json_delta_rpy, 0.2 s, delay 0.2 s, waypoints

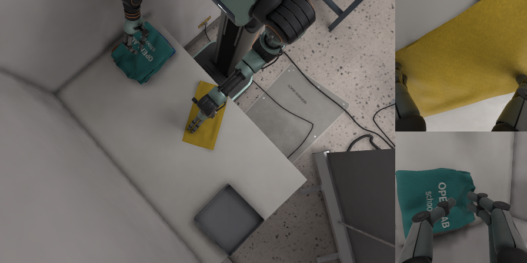R 349 -179 186, 36 29 -89, 93 0 37, 20, tips 0 -19 146, 12 18 146, -12 18 147. L 309 213 -3, 1 0 -100, -100 -5 -1, 126, tips 0 102 126, 12 -102 128, -12 -101 129. Base. Camera 488 343 1322, -7 -7 -99, -74 68 0

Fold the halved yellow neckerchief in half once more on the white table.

{"right": {"position": {"x": 0.5, "y": 0.4, "z": -0.4}, "rotation": {"roll": 0.2, "pitch": 0.2, "yaw": -0.2}, "thumb": {"thumb_x": 0.0, "thumb_y": -0.5, "thumb_z": 0.3}, "index": {"index_x": 0.0, "index_y": 0.4, "index_z": 0.4}, "middle": {"middle_x": 0.0, "middle_y": 0.0, "middle_z": 0.5}}, "left": {"position": {"x": -5.8, "y": 2.6, "z": -2.0}, "rotation": {"roll": -0.1, "pitch": 0.0, "yaw": -8.4}, "thumb": {"thumb_x": 0.0, "thumb_y": -1.0, "thumb_z": 0.8}, "index": {"index_x": 0.0, "index_y": 0.5, "index_z": 0.1}, "middle": {"middle_x": 0.0, "middle_y": -1.2, "middle_z": -0.3}}, "base": {"forward": 0.2, "left": 0.1, "turn_left": 0.0}}
